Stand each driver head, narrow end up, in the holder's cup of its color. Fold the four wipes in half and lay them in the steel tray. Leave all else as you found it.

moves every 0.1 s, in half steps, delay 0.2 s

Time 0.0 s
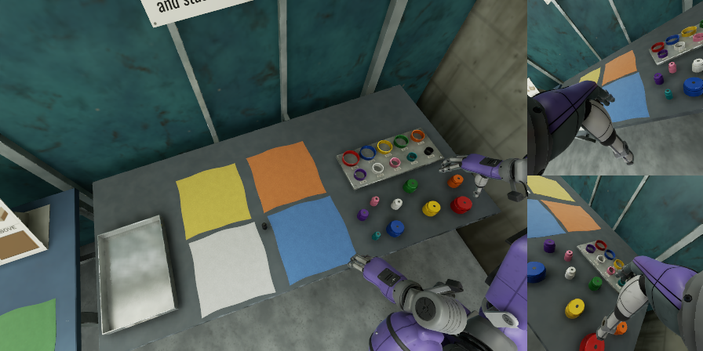C562 R638705348500600500439500580096t515488623i521606624m504606625r487607622e706705352 L560703279500600500560500420096t515512623i521394624m504394625r487393622e544706214

hold
B503503500
B510510500
B520518500
B528525500
B531528500
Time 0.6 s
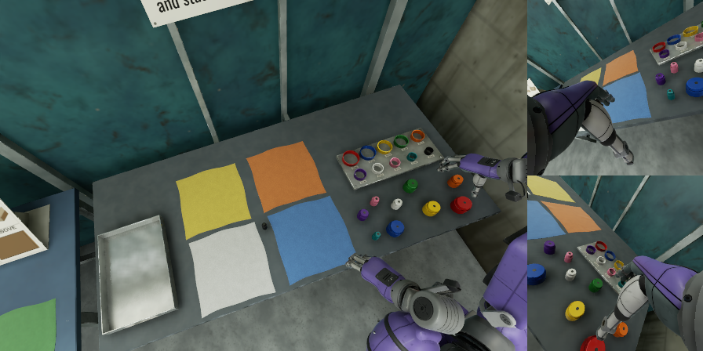C562 R633705349500600500440500580096t515488623i521606624m504606625r487607622e701705353 L555703279500600500560500420096t515512623i521394624m504394625r487393622e539706215

B529527500
B523521500
B513512500
hold
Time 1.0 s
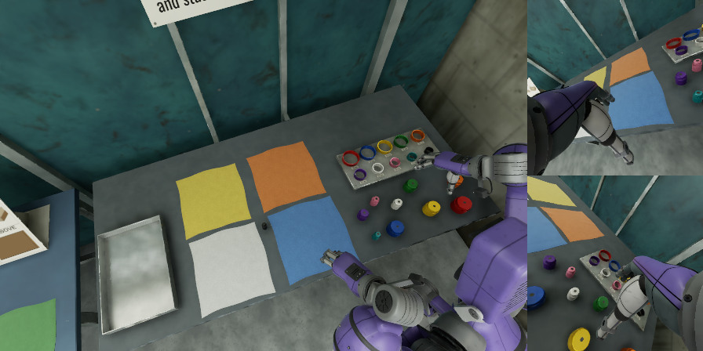C562 R617706352500600500439500580096t515488623i521606624m504606625r487607622e685705356 L539703282500600500560500420096t515512623i521394624m504394625r487393622e523706218

hold
hold
hold
hold
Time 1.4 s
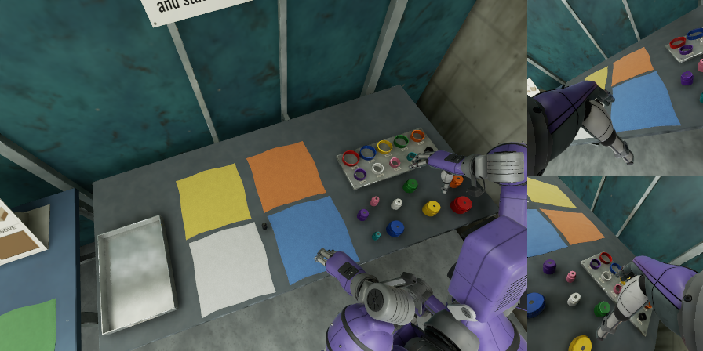C562 R616705352500600500440500580096t515488623i521606624m504606625r487607622e684705356 L538703283500600500560500420096t515512623i521394624m504394625r487393622e522706218

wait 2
Rr500499500
Ri501500500m501500500r500480501
Ri502500500m502500500r501448487
Rr502436457
Ri502500500r502456447
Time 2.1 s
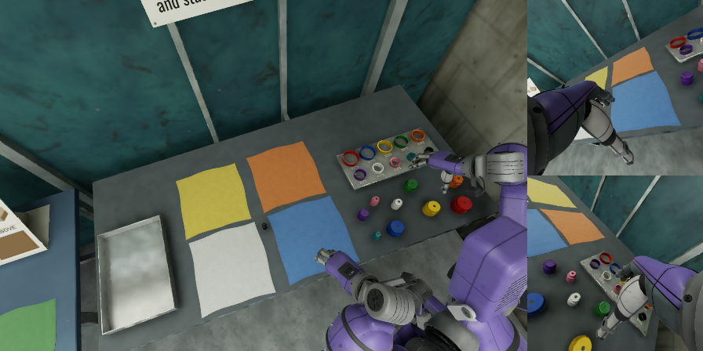C562 R616705352500600500440500580096t515488623i522605624m504606625r487596623e684705356 L538703283500600500560500420096t515512623i521394624m504394625r487393622e522706218

Rr502484459
Rr501498485
Rr500500494
R502500500t500502501i500494501m500497500r500500497
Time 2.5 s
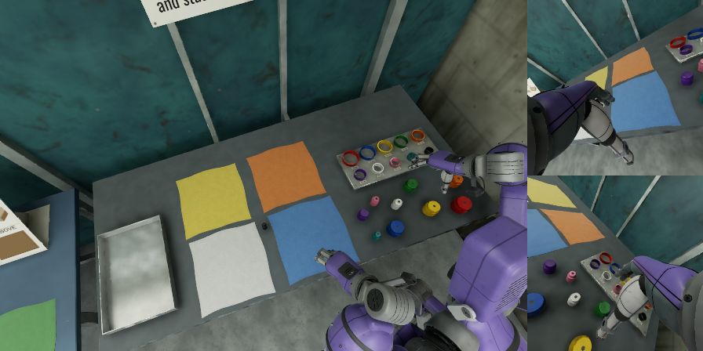C562 R616705352500600500440500580096t515488623i524605624m506606625r490540570e684705356 L538703283500600500560500420096t515512623i521394624m504394625r487393622e522706218

R510504497500498500500t500508501i500489501m500492500
R522510495500494500500t500511501i500486501m500488500
R534516492500490500500t500512501i500489500m500488500
R545520489500486500500t500510500i500496500m500489500
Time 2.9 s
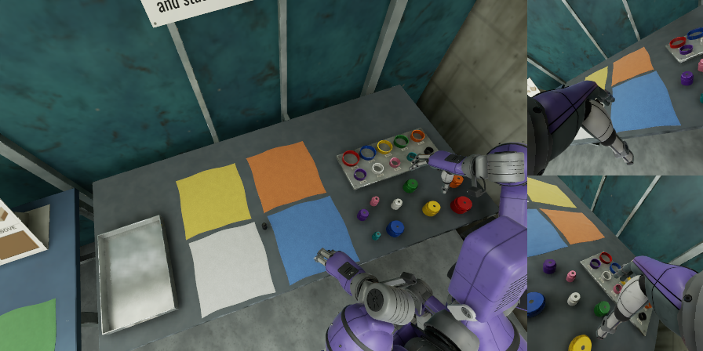C562 R617706352500600500439500579091t515493624i524597626m506601625r490540567e686706356 L538703283500600500560500420096t515512623i521394624m504394625r487393622e522706218

R559524486500484500500t500505500i500497500m500495500
R569530485500480500500t500501500i500499500m500499500
R573532483500478500500t500508500i500495500m500497500r500500498
R573532483498480500500t500502500i500499500m501499500r500500499
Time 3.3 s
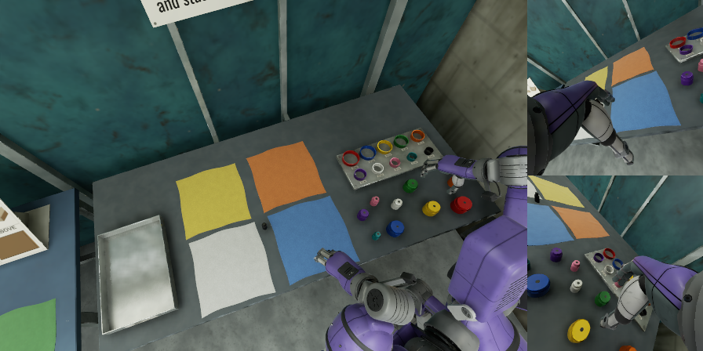C562 R627710350500600501431499572071t515503624i524589626m506590625r490540566e698713355 L538703283500600500560500420096t515512623i521394624m504394625r487393622e522706218

R573530483498480498500t500507500i500498500m500496500
R573532483500478498500t500498500i500502500m501500500r500500501
R567532485500478500500
R561536486498480500500m500501500
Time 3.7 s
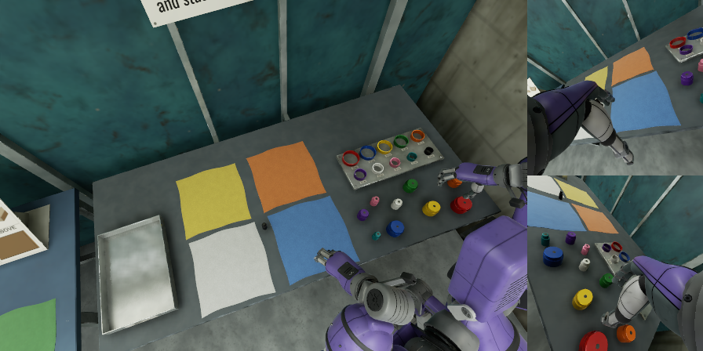C562 R643717346500600500421500561064t515508624i524587626m506587625r490540565e715722348 L538703283500600500560500420096t515512623i521394624m504394625r487393622e522706218

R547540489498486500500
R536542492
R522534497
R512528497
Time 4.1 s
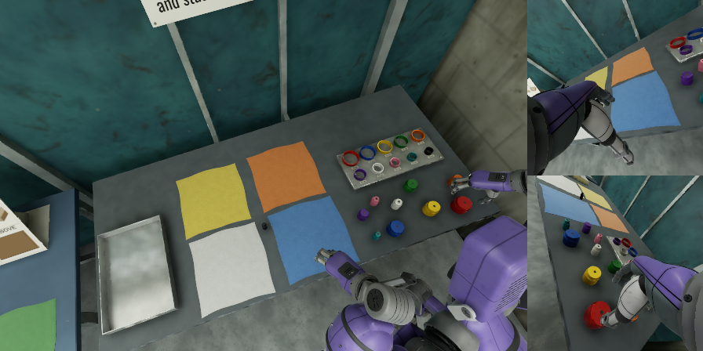C562 R654725343499600500414499551067t515506625i524588626m506588625r490540566e730729335 L538703283500600500560500420096t515512623i521394624m504394625r487393622e522706218

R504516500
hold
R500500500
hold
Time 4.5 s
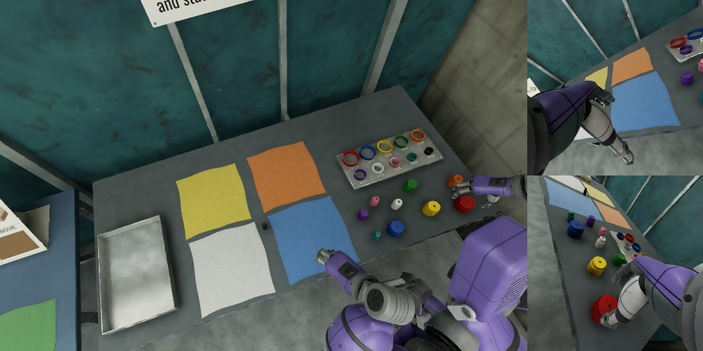C562 R656730343500600500414500551067t515506625i524588626m506588625r490540566e734731331 L538703283500600500560500420096t515512623i521394624m504394625r487393622e522706218

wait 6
R504500502500502498500
R510500503
R516500505500504500500
R520502505500506500500
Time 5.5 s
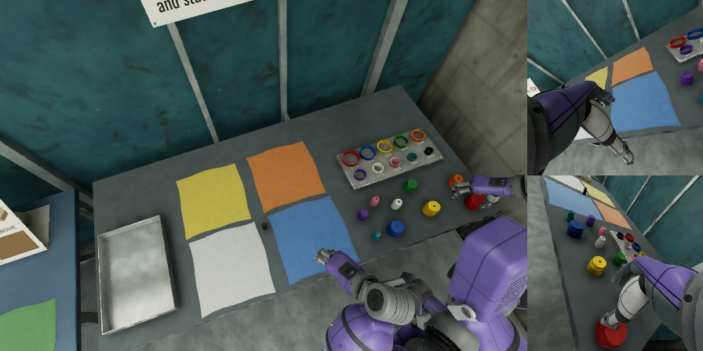C562 R657730343500600500414500551067t515506625i524588626m506588625r490540566e734731330 L538703283500600500560500420096t515512623i521394624m504394625r487393622e522706218

R526502506502508500500
R531500508502510500500
R535500508500510500500
R533502508500510500500
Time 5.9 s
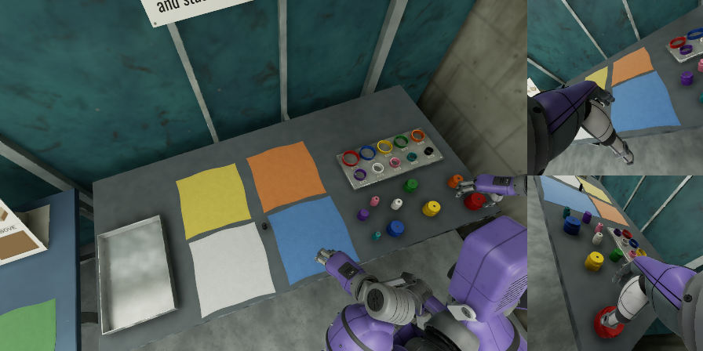C562 R662730344500600500417500555067t515506625i524588626m506588625r490540566e738732325 L538703283500600500560500420096t515512623i521394624m504394625r487393622e522706218

R528512506500508500500
R522520504500506500500
R512524503
R504522502
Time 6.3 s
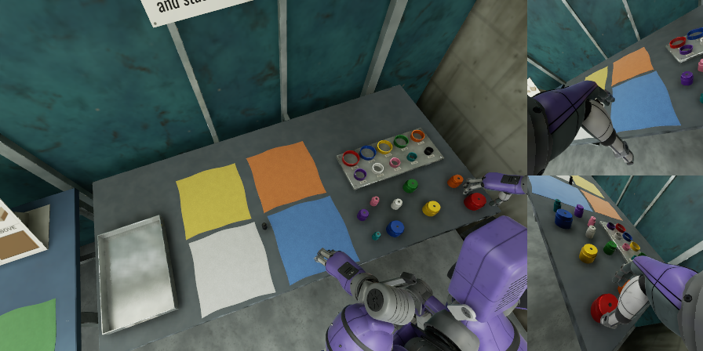C562 R668732345500600500420500560067t515506625i524588626m506588625r490540566e741734318 L538703283500600500560500420096t515512623i521394624m504394625r487393622e522706218

R500518500
R500512500
R500506500
hold
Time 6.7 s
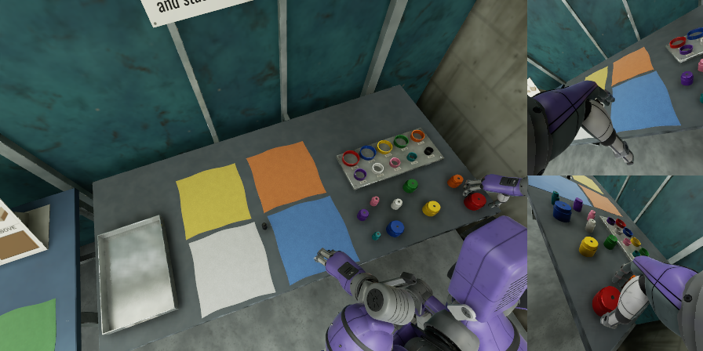C562 R669736346500600500421500561067t515506625i524588626m506588625r490540566e743735314 L538703283500600500560500420096t515512623i521394624m504394625r487393622e522706218

hold
R500500500t500503500i500498500m500497500
Rt500505500i500496500m500495500
Ri500496500m500495500
Rt500504500i500496500m500495500
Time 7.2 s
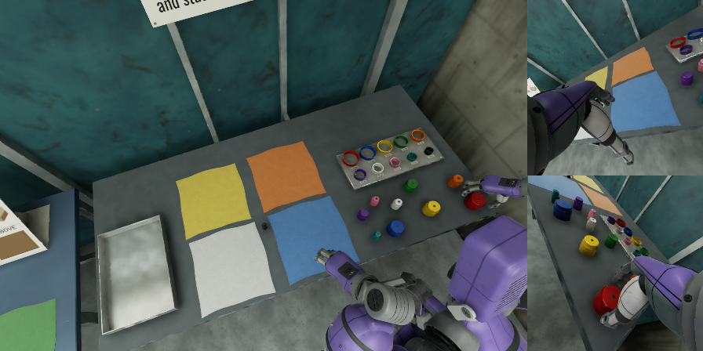C562 R669736346500600500421500561063t515508625i524587626m506586625r490540566e743735314 L538703283500600500560500420096t515512623i521394624m504394625r487393622e522706218

Rt500504500i500495500m500495500
Rt500504500m500495500
Rt500504500i500495500m500495500
Rt500504500i500495500m500495500
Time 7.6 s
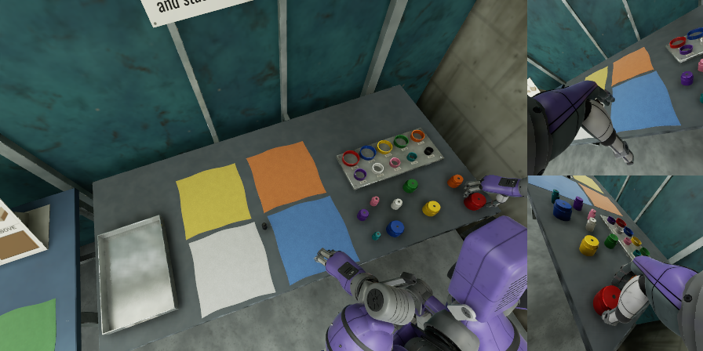C562 R669736346500600500421500561052t515513625i524581626m506580625r490540566e743735314 L538703283500600500560500420096t515512623i521394624m504394625r487393622e522706218

Rt500504500i500495500m500495500
Rt500499500i500495500m500495500
Ri500494500m500495500
Ri500494500m500500499
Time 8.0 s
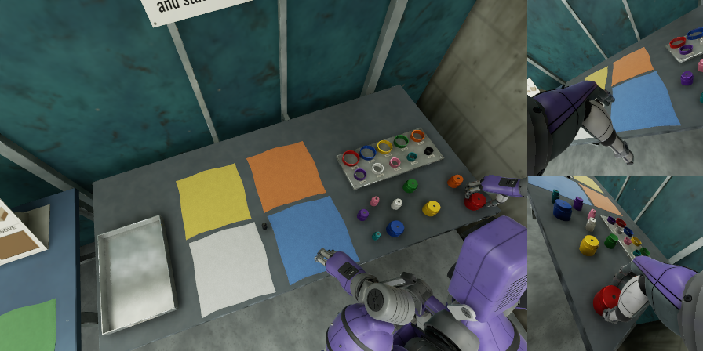C562 R669736346500600500421500561045t515514625i524575626m506574626r490540566e743735314 L538703283500600500560500420096t515512623i521394624m504394625r487393622e522706218

Rt500507499i500497499m500497499
Rt501519497i499494498m500493497r500500497
Rt502530493i499489497m500488496
Rt502530493i498487497m500487496r500500497
Rt502530493i498486497m500485496r500500497
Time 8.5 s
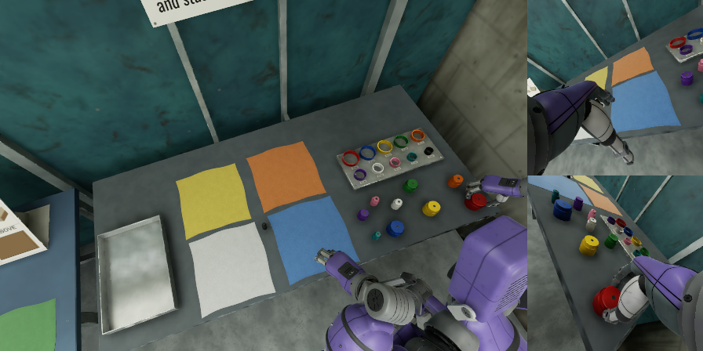C562 R669736346500600500421500561042t515515624i524572625m506573625r490540565e743735314 L538703283500600500560500420096t515512623i521394624m504394625r487393622e522706218

Rm499484495r500500497
hold
Rr500500497
hold
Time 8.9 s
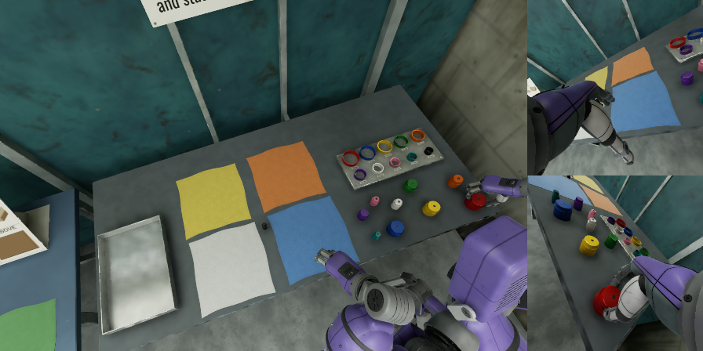C562 R669736346500600500421500561041t515516624i524572625m506573625r490540561e743735314 L538703283500600500560500420096t515512623i521394624m504394625r487393622e522706218

R500500500
R500490500i499487497m500485495r500501498
R500476500
R498458500
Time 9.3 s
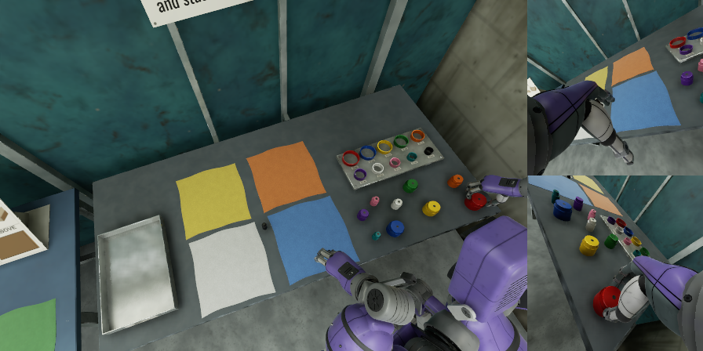C562 R669736346500600500421500561041t515516624i523572625m506573625r490540559e743735314 L538703283500600500560500420096t515512623i521394624m504394625r487393622e522706218

R494446502500502500500r500501499
R477442512500504498500
R455444523500506498500
R436464530500508500500r500501499
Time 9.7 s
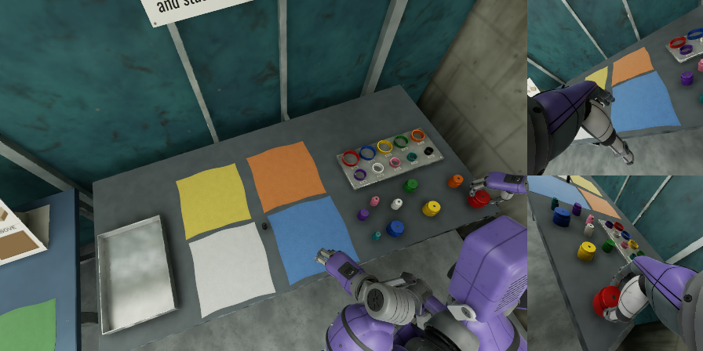C562 R668727346500600500421500562041t515516624i524572625m506573625r490542557e737731326 L538703283500600500560500420096t515512623i521394624m504394625r487393622e522706218

R426484535500510500500
R422498537500510500500
R420500539500510500500e432486557
R420500539500510500500e433484549
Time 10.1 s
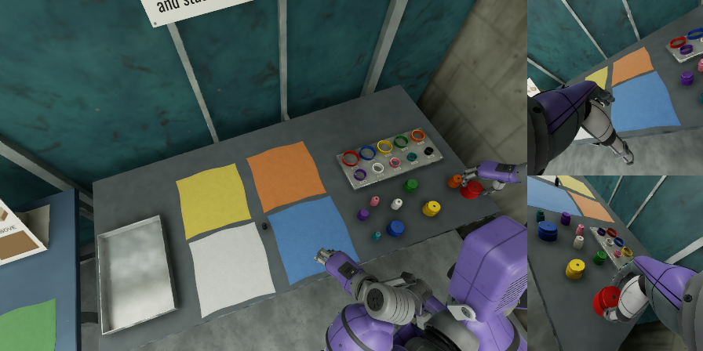C562 R655721353501600500425501566041t515516624i524572625m506573625r490543556e722727344 L538703283500600500560500420096t515512623i521394624m504394625r487393622e522706218

R422498537502510500500
R420500537502510500500
R420498537502510502500
R422498537500510502500e436486524
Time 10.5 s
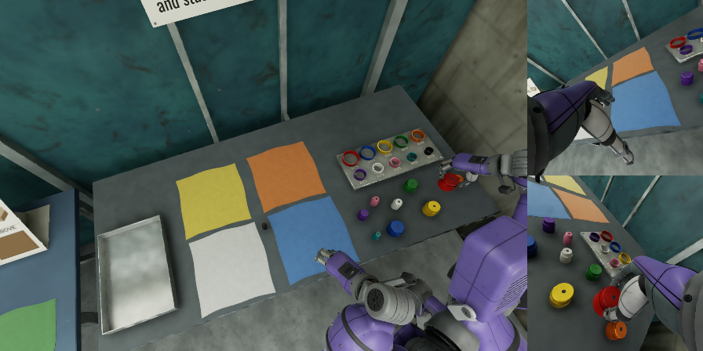C562 R639721361501600500430501571041t515516624i524572625m506573625r490543556e706724354 L538703283500600500560500420096t515512623i521394624m504394625r487393622e522706218

R420498537500510502500e439480520
R422498537502510500500e441476516
R422498537502508500500
R422498539502508500500
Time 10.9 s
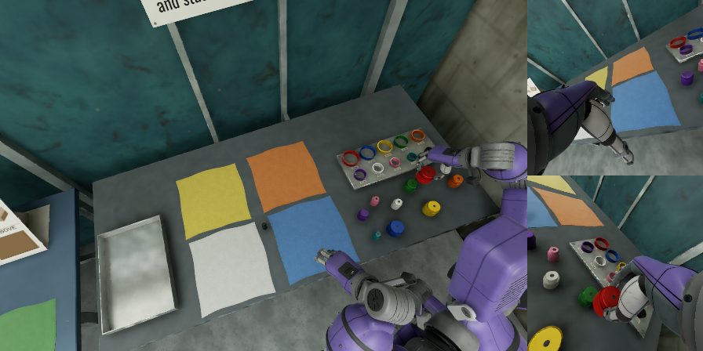C562 R622721369501600499435501576041t515516624i524572625m506573625r490543556e693720359 L538703283500600500560500420096t515512623i521394624m504394625r487393622e522706218

R420500539500510502500
R420500539500510502500
R424498537502510502500
R424498537502510500500
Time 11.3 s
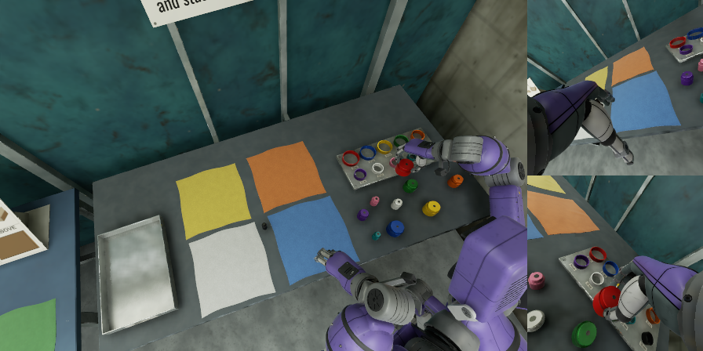C562 R606721377501600499441501581041t515516624i524572625m506573625r490543556e678718361 L538703283500600500560500420096t515512623i521394624m504394625r487393622e522706218

R422498537502510500500
R422498537502510502500
R420498539502510502500
R422498539500512502500m500484494
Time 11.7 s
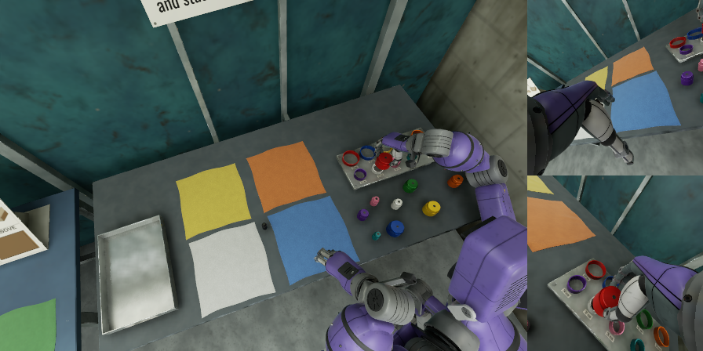C562 R590722384501600499447501585041t515516624i524572625m506573625r490543556e662715361 L538703283500600500560500420096t515512623i521394624m504394625r487393622e522706218

R426502537500512500500
R438512532502508502500
R453524523
R475530516
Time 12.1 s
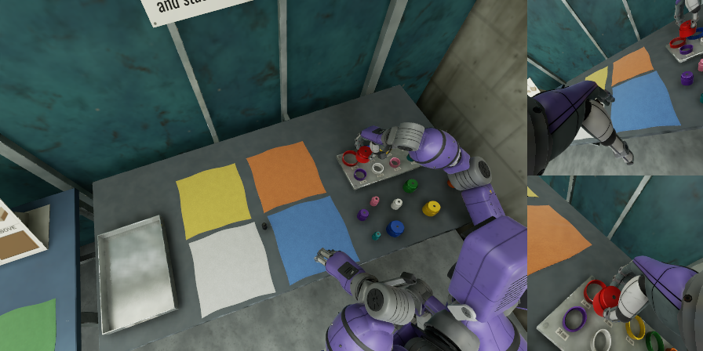C562 R574722392501600499454501589041t515516624i524572625m506573625r490543556e647712356 L538703283500600500560500420096t515512623i521394624m504394625r487393622e522706218

R490526507
R498514502
R500504500500500500500
hold
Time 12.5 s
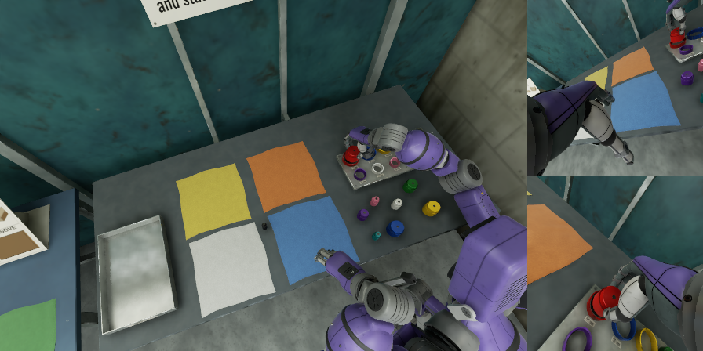C562 R569728395500600500454500589041t515516624i524572625m506573625r490543556e645714357 L538703283500600500560500420096t515512623i521394624m504394625r487393622e522706218

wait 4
R502496500
hold
hold
hold
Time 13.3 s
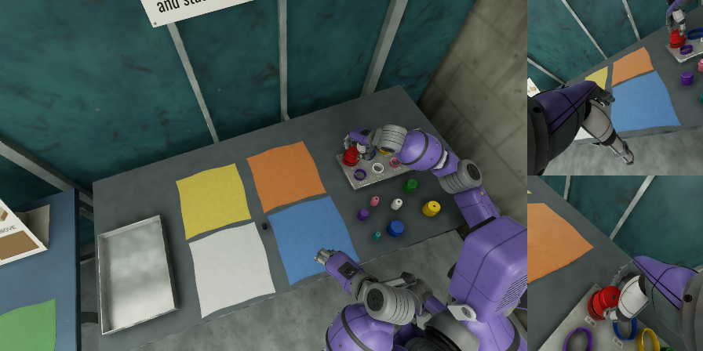C562 R569728395500600500454500589041t515516624i524572625m506573625r490543556e645714357 L538703283500600500560500420096t515512623i521394624m504394625r487393622e522706218

R500502500
R500506500
R500510500
R500510500
R500510500
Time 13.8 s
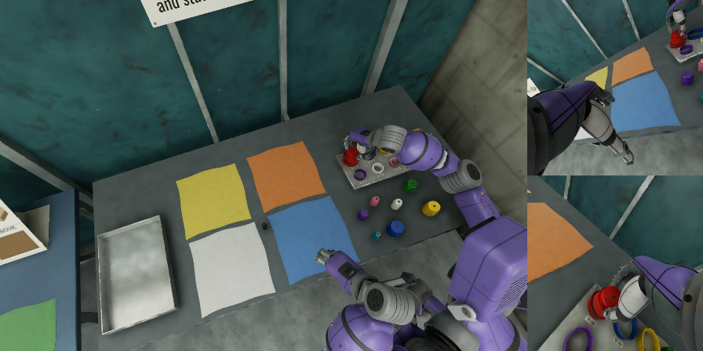C562 R569729395500600500454500589041t515516624i524572625m506573625r490543556e645715357 L538703283500600500560500420096t515512623i521394624m504394625r487393622e522706218

R500510500
R500512498
R500514498t504529493i498487497m500483493
R500512498
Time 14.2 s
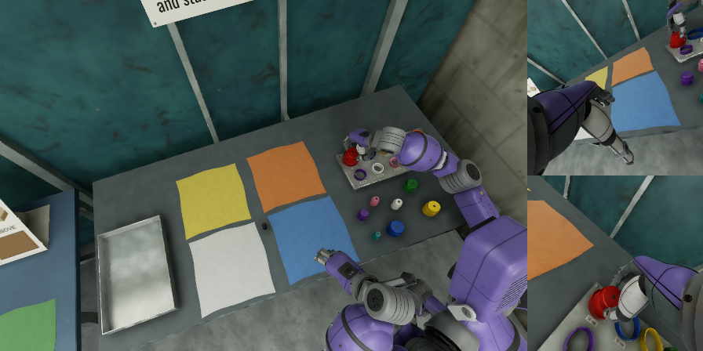C562 R569731395500600500454500589041t515517624i524572625m506573625r490543556e646716357 L538703283500600500560500420096t515512623i521394624m504394625r487393622e522706218

R500512498
R500510498
R500508498
R500498500
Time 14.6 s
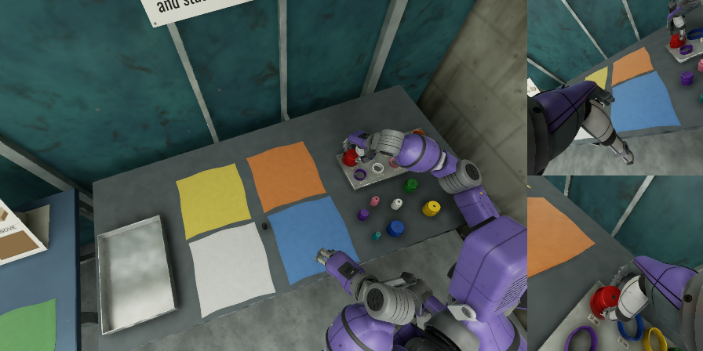C562 R569733395500600501454500589041t516516624i524572625m506573625r490543556e647718358 L538703283500600500560500420096t515512623i521394624m504394625r487393622e522706218

hold
hold
hold
hold
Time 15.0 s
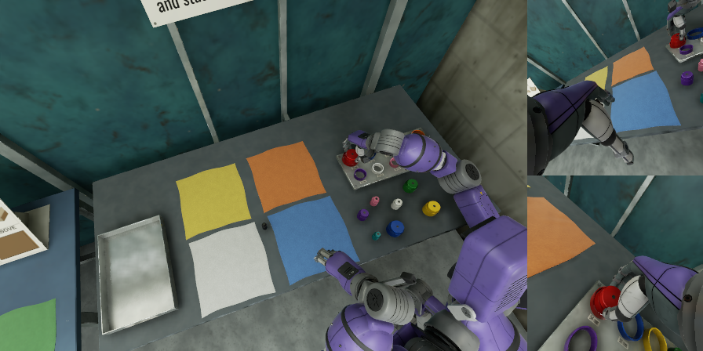C562 R569733395500600500454500589041t516516624i524572625m506573625r490543556e647717358 L538703283500600500560500420096t515512623i521394624m504394625r487393622e522706218

hold
R500500498t501518497i499492499m500490497
Rt500503500i500499500m500498500
Rt500499500i500501500m500501500
Rt500498500i500501500m500502500
Rt500498500i500502500m500502500
Rt500498500i500502500m500503500
Rt500494500i500509500m500507500r500499503
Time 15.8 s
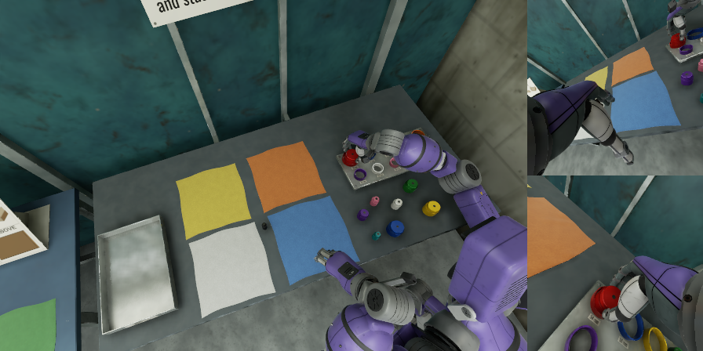C562 R569733395500600500454500589046t516514625i524575626m506575625r490543556e647717358 L538703283500600500560500420096t515512623i521394624m504394625r487393622e522706218

Rt500494500i499511500m500510500r500498506
Ri499509500r500497507
Rm500504500r500499506
Rt499500500r500500504
Rr500500503
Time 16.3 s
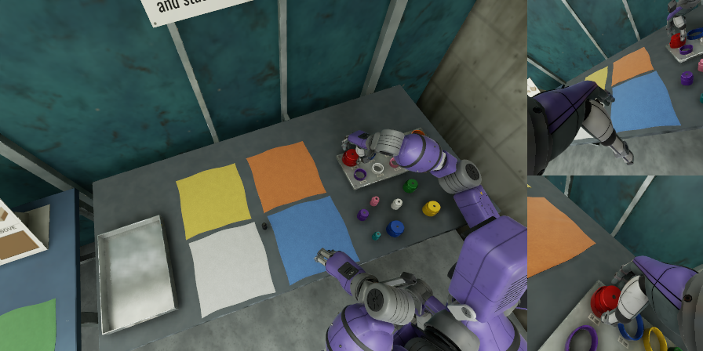C562 R569733395500600500454500589062t516508625i524585626m506585625r490540562e647717358 L538703283500600500560500420096t515512623i521394624m504394625r487393622e522706218

hold
hold
R500488500t500499500m500501500
R500476498
R502460494
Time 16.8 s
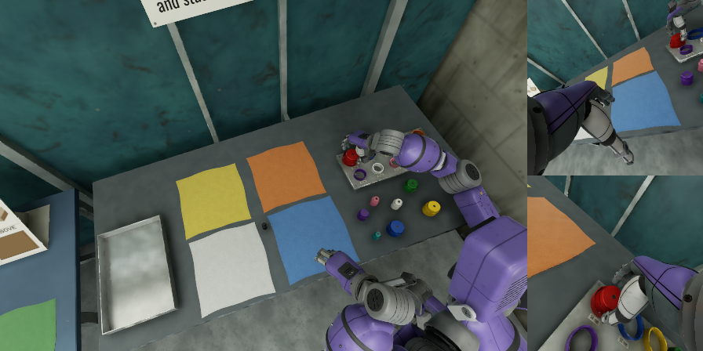C562 R569733395500600500454500589062t515508625i523586626m506585625r490540566e646717358 L538703283500600500560500420096t515512623i521394624m504394625r487393622e522706218

R505454486
R516462463500496500500
R524476438500490500500
R531490424500486500500
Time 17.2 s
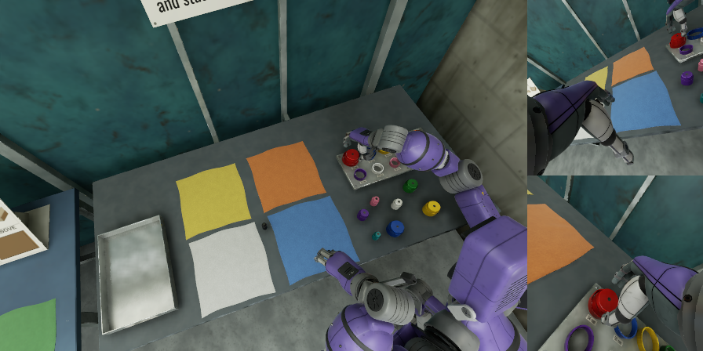C562 R570725393500600500454500589063t515507625i523586626m507586625r490540566e646712356 L538703283500600500560500420096t515512623i521394624m504394625r487393622e522706218

R531498420500486500500
R530502418498486500500
R530502418498488498500
R532500418498488498500
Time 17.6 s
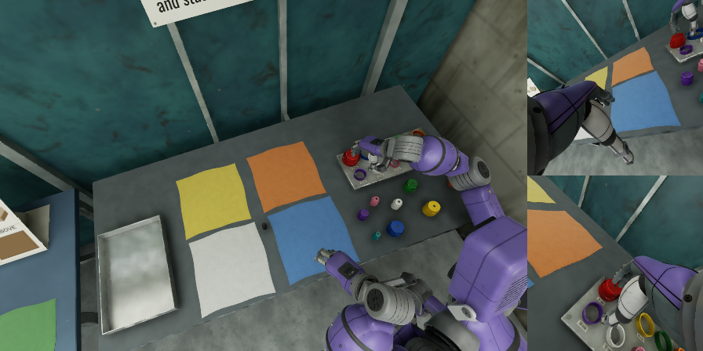C562 R576723377500600501446499584063t515507625i523586626m507586625r490540566e655714359 L538703283500600500560500420096t515512623i521394624m504394625r487393622e522706218

R532500418498488500500
R530500418498488500500e522490501
R530502418498486498500e522484499
R530502418500486498500e518482497
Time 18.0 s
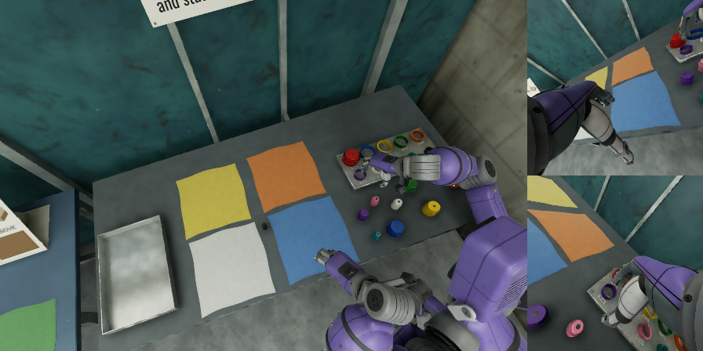C562 R582723360500600500439499579063t515507625i523586626m507586625r490540566e660713360 L538703283500600500560500420096t515512623i521394624m504394625r487393622e522706218

R530502418500488500500
R530500418498488500500
R531500420498486498500
R529502422498484498500
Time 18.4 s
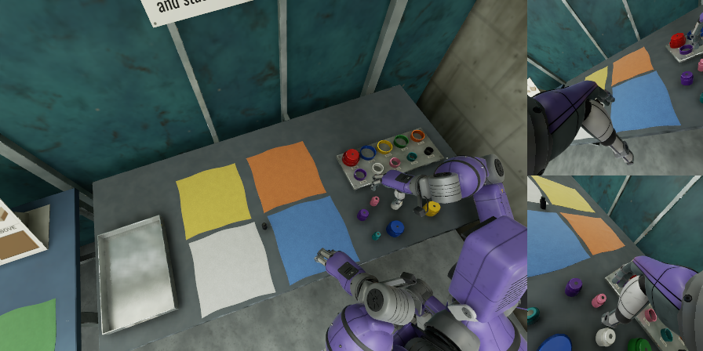C562 R588723343500600501432499573063t515507625i523586626m507586625r490540566e662710359 L538703283500600500560500420096t515512623i521394624m504394625r487393622e522706218

R527506426498484500500
R522518438
R517532457
R508536477
